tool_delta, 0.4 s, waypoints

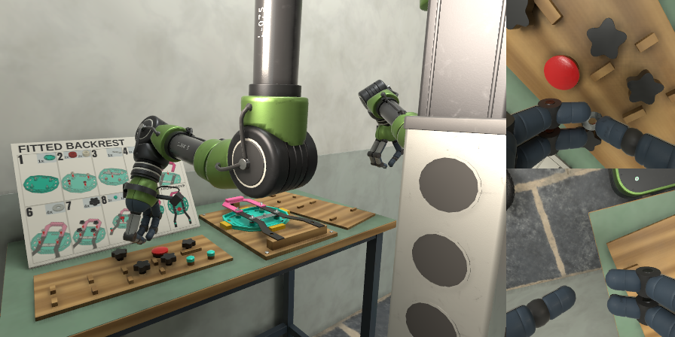R 428 195 1021, 0 100 0, -90 1 -44, 23, tips 0 -20 129, 12 20 131, -12 20 131. L -247 297 677, -12 98 14, -14 12 -98, 4, tips 0 13 130, 12 -9 131, -12 -9 131. Base. Camera 355, 0 19 98, 100 0 0

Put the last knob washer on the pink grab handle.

R500500500500500500499t500500500i500499500m500499500 L572388489535492450496t500493496i500505497m500505497 B500500500
